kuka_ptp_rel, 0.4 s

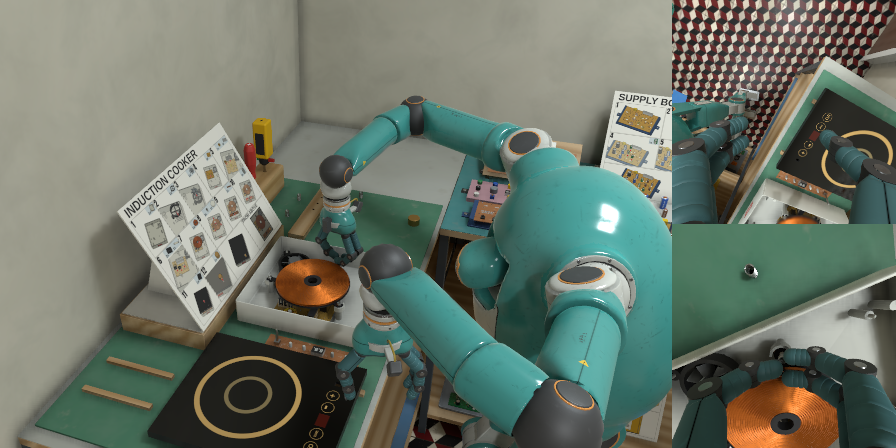R joints 79 67 -67 109 -91 84 93, 438 -220 60, -4 3 -100, -83 56 5, 0, tips 0 -10 129, 12 8 131, -12 5 129. L joints 87 94 -58 129 -71 92 68, 341 292 198, -1 0 -100, 98 18 -1, 78, tips 0 48 146, 12 -47 147, -12 -47 147. Torso joints 468. Base. Camera 366 1004 976, 5 -83 -55, -100 -7 1

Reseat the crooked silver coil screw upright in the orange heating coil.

R: PTP_REL {A1 -0.09, A2 -0.08, A3 -0.06, A4 -0.14, A5 -0.11, A6 -0.07, A7 -0.10}
L: GRIP(78.2)
